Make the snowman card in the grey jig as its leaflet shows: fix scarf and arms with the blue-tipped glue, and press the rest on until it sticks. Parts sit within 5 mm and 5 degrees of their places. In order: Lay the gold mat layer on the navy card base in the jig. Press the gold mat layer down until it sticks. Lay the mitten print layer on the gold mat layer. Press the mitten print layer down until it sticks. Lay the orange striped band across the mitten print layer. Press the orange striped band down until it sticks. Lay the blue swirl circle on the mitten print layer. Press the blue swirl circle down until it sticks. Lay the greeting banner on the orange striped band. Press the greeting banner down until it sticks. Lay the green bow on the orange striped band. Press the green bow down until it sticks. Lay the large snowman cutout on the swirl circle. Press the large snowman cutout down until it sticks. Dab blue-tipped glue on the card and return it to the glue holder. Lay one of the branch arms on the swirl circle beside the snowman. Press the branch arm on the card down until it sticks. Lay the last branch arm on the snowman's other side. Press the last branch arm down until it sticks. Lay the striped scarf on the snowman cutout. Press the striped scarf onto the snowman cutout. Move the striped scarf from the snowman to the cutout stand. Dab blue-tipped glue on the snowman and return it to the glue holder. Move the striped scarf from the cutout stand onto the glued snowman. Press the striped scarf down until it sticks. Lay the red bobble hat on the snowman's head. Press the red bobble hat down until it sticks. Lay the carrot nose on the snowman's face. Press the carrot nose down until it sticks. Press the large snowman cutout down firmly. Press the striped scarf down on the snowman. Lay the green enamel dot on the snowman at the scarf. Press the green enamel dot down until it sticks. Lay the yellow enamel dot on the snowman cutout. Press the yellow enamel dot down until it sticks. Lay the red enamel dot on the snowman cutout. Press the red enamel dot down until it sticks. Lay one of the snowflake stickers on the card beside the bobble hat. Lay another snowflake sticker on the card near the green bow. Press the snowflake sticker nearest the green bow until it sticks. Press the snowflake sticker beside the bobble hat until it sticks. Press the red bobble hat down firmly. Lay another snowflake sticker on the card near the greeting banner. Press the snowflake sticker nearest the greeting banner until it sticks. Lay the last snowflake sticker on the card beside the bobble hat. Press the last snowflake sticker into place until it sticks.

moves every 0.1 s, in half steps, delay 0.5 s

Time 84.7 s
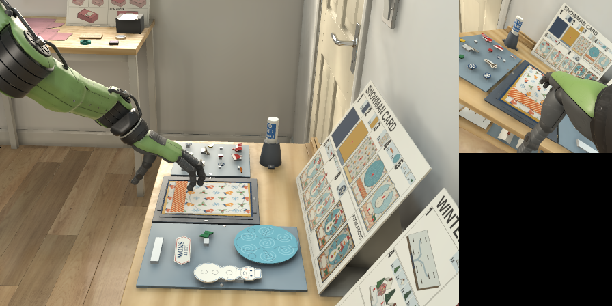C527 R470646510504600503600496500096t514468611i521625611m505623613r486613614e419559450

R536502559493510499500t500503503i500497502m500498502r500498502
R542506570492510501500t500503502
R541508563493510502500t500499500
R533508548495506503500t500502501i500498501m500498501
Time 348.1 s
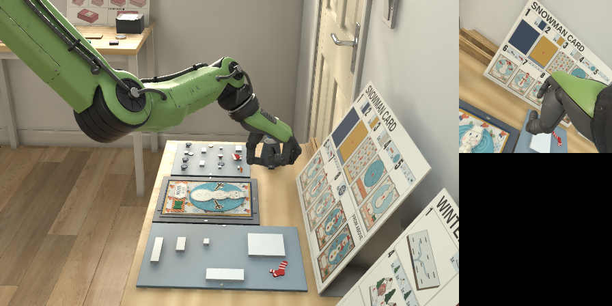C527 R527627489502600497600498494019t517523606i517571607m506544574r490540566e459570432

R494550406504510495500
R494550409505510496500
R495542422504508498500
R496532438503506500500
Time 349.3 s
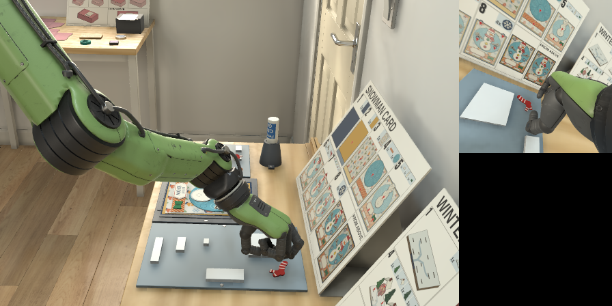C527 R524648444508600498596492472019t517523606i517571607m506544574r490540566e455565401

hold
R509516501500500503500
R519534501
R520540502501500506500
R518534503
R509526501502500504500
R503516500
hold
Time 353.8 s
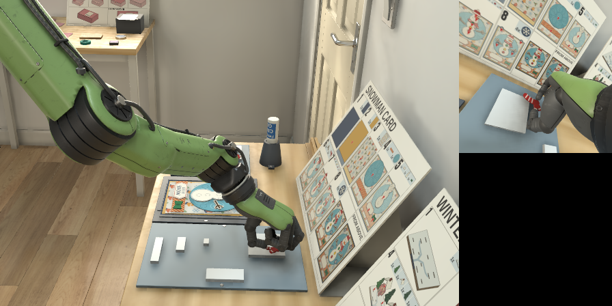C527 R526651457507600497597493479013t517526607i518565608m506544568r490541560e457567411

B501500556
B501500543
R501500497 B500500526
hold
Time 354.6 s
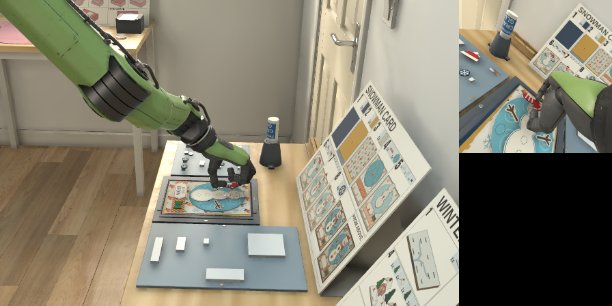C527 R506651514507600499599493514013t517526607i518565608m506544568r490541560e458567448

hold
hold
hold
R493500488507506501500
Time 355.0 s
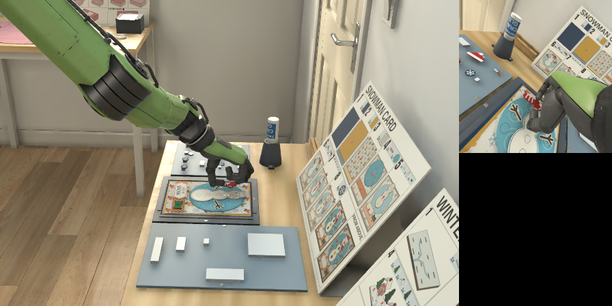C527 R506651514507600499599493515013t517526607i518565608m506544568r490541560e458567449

R487502477513510502500
R483504466518514504500
R482504464519516505500
R485508469512514505500
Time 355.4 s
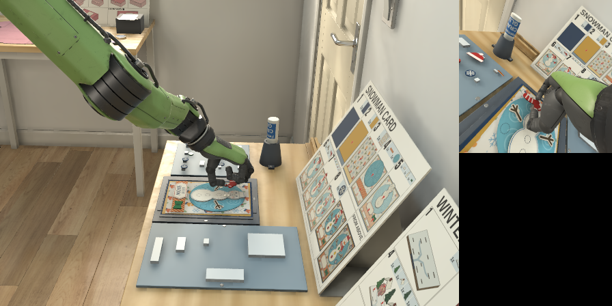C527 R506651514507600499599493514013t517526607i518565608m506544568r490541560e458567449

R490512482504510503500
R494514494496504502500
R497512499494502501500
R498508501494500501500
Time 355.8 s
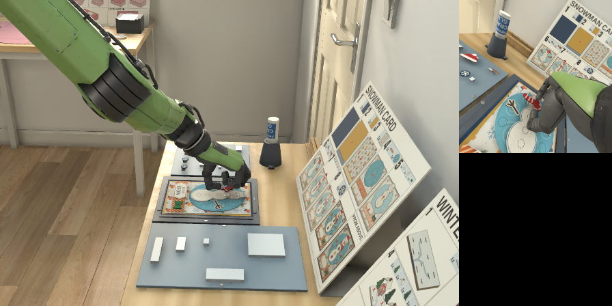C527 R504651509506599508600494506013t517526607i518565608m506544568r490541560e459566444

R500506500
hold
hold
hold
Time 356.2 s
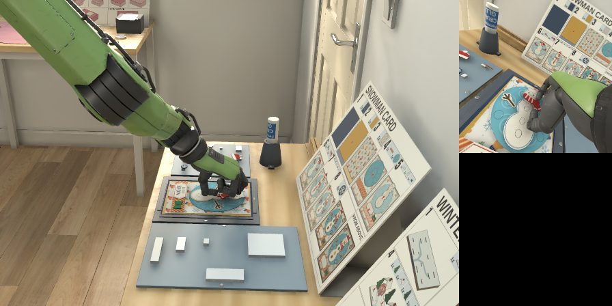C527 R502653506504599510600496500013t517526607i518565608m506544568r490541560e458566441

Rt500501499i500498499
Rt499500500i500499500
Rt500498500i500502500
Rt500497501i500503500
Rt500495500i500506500m500500501
Rt500498500i499505500m500500503r500499503
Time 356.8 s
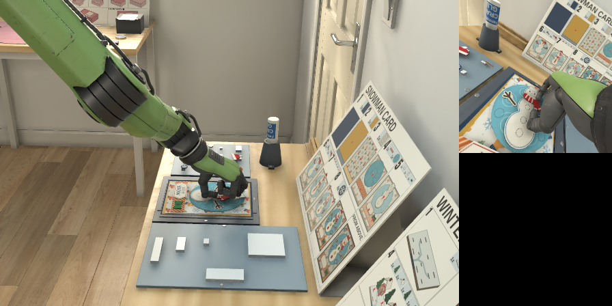C527 R502654506504600508600496500013t517526607i518565608m506544568r490541560e457567442

Rt500499499i499503499m500500504r500499504
Rm500500504r500499504
R497496499m500500503
R497490499502498499500m500500502r500500502
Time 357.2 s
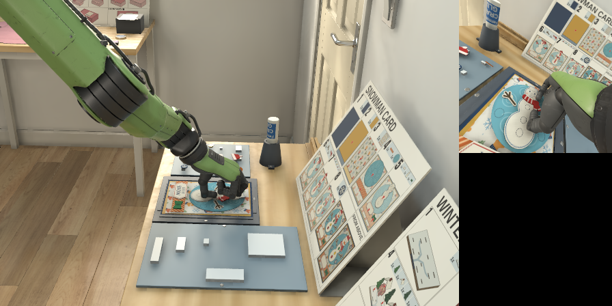C527 R502654506504600508600496500015t517525607i518567608m506544568r490541560e457567442

R494486501502496499500
R488486502502494499500
R482488505503492501500
R480490504504490503500
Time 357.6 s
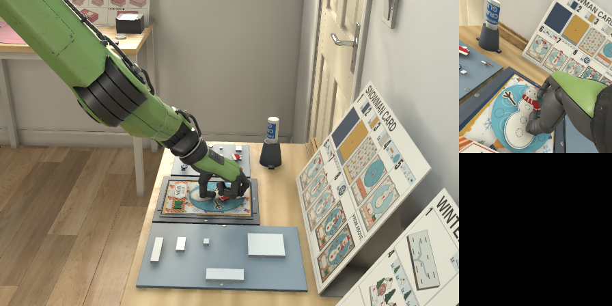C527 R502654506504600508600496500020t517522607i517572608m506544572r490540564e457567442

R484492504503492501500
R489496501
R496500500500498500500
hold
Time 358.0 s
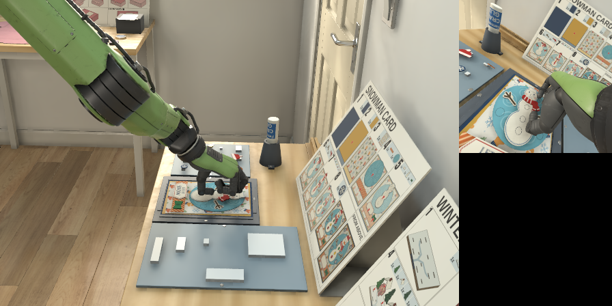C527 R500652506504599509600495503020t517522606i517572608m506544574r490540566e458566440

hold
R501512506498504501500
R499522510496506502500
R497524511495506503500
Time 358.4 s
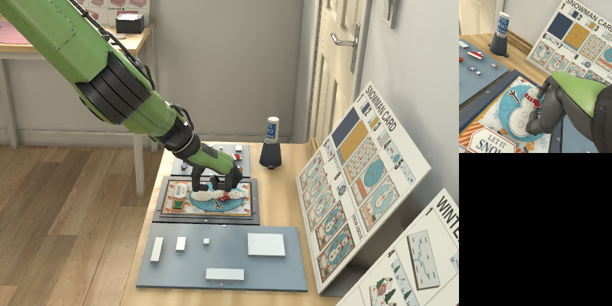C527 R497650507503599511600496508020t517522606i517572608m506544574r490540566e459564438

R498518505496506502500
R499514503496504502500
R500512500i500500501
hold
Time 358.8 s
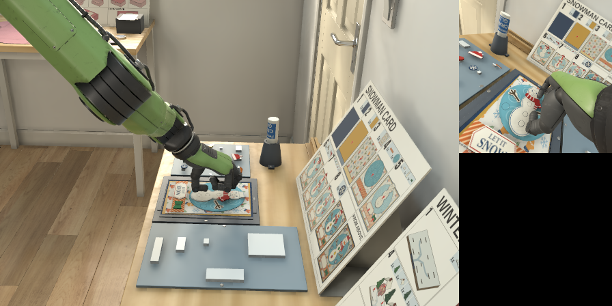C527 R497651507503599511600496507020t517522606i517572608m506544574r490540566e459565438

hold
hold
Ri500500503
hold
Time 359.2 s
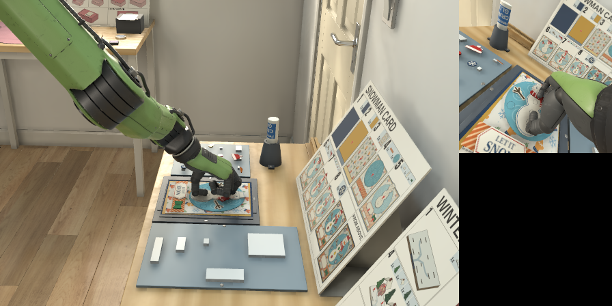C527 R497655509502600508600498504020t517522606i517571606m506544574r490540566e456569443

Rt500501500
Ri499501503
Ri499502504
hold
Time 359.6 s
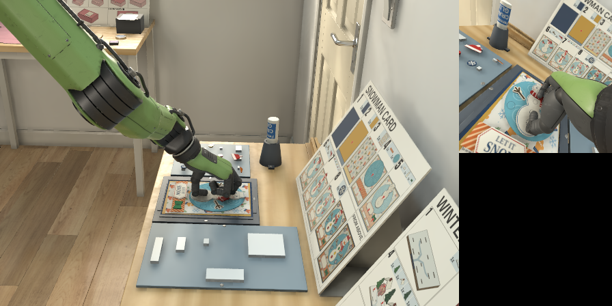C527 R497655509502600508600498503020t517522606i517570606m506544574r490540566e455569443

hold
Rt500499500
Ri499503503
R497508499
R496492497504498500500i499504503
R498472496508496498500i499504503
R501456497511494496500i500502501
R497456499510494497500i500498498
R497470499506494499500
hold
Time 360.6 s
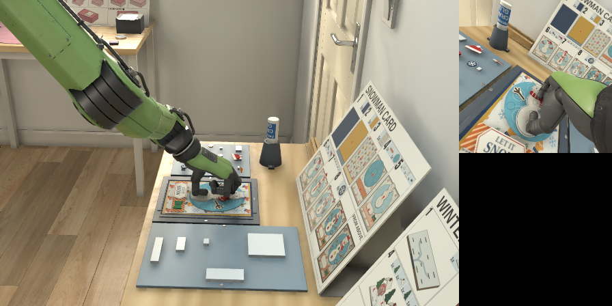C527 R497655509502600508600498504019t517522606i517570608m506544574r490540566e456569443

R498500501500500500500i500499499
hold
hold
hold
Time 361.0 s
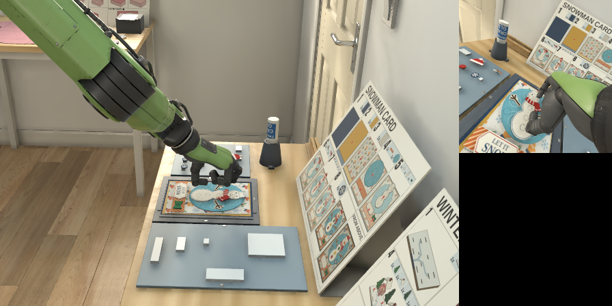C527 R497647509504599515600495507021t517522606i516572609m506544574r490540566e461563437

Rt500498504i499504506
Rt501490514i498514515
Rt501478517i498526516
Rt500471512i500528508
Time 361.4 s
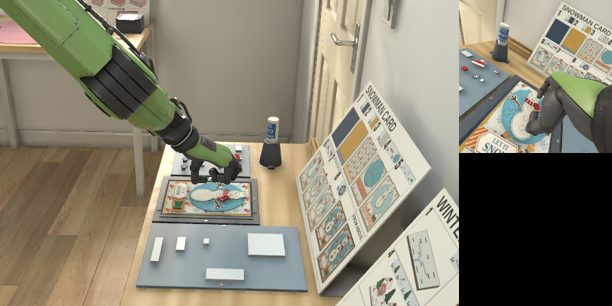C527 R497646509504599515600495508020t517522606i517571608m506544574r490540566e462562436

Rt499476503
Rt498487499i501508499
Rt498495499
hold
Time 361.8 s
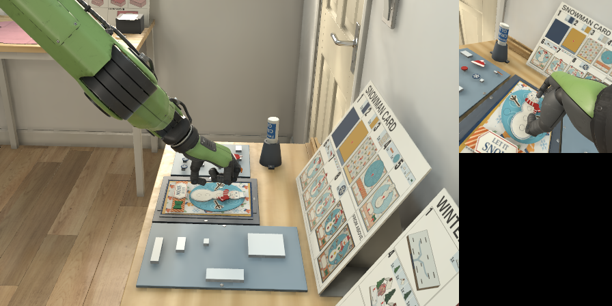C527 R497646509504599515600495508031t518516616i515581620m506544574r490540566e462562436

hold
R494496526495492498500t500511502i500494502
R487492555487482498500t500513502i500488502
R480494580482474496500t500514501i500488501
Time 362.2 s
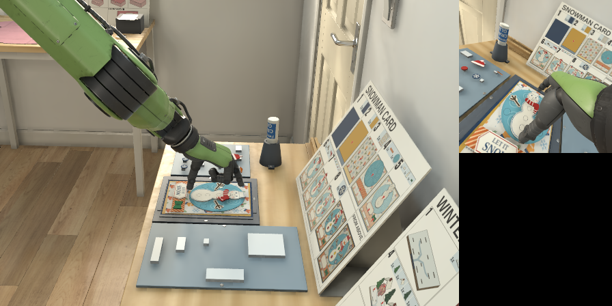C527 R497646509504599515600495508071t516489623i515606624m506544574r490540566e462562436

R479498587480470497500i500489500
R482502579481472499500i500490500
R486504561484476500500i500488500
R492504532491486500500t500501498i500489500
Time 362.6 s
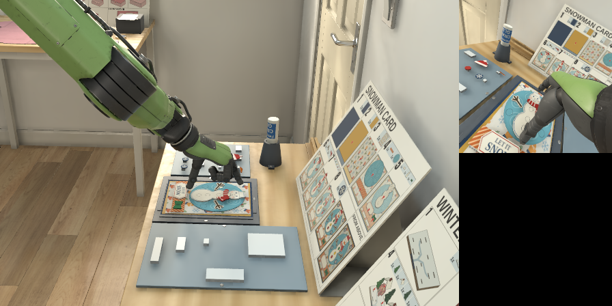C527 R496646512504599513599494511066t515492624i515603625m506544574r490540566e461562437

R497502511t500508499i500489499
Rt500510500i500495500
R500498500t500511500i500495500
Rt500511500i500497500
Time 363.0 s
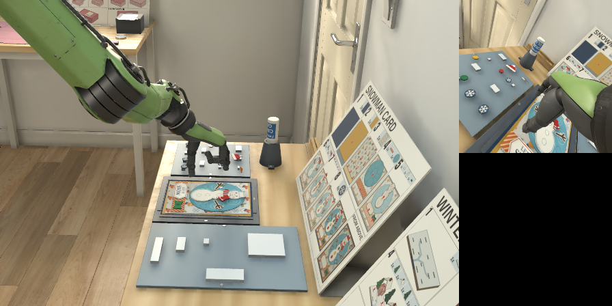C527 R492646528504600500595496531045t515505626i515587626m506544574r490540566e455569450

Rt500503499i500494499 B502500499
Rt500499500i500499500 B511500495
Rt500501500i500499500 B525500488
Rt501515498i501488498m500500498r500500498 B540499481
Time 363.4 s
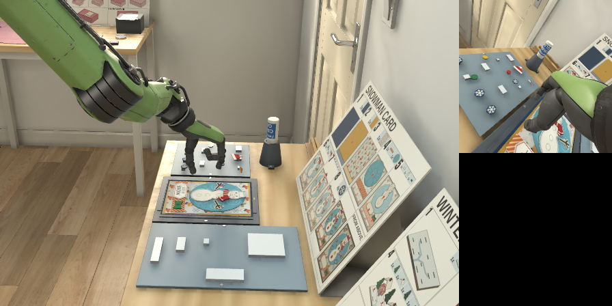C527 R492646530504600498594497535032t515512624i515575625m506544574r490540566e453571454

Rt500504500i499500500m500500501r499500500 B551499476
R501504506m500500501r500500501 B559499473
Ri499507501r500500501 B563498471
R501500497 B562498470
